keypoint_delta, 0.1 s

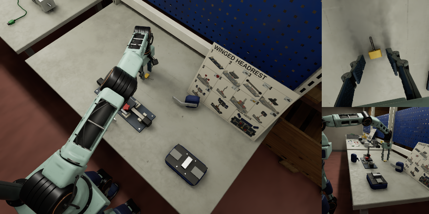R -77 943 674, -1 100 0, -55 -1 -83, 55. Base. Camera 1830, 0 90 44, 100 0 0

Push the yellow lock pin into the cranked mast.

R500512500500500500500501500 B500500500
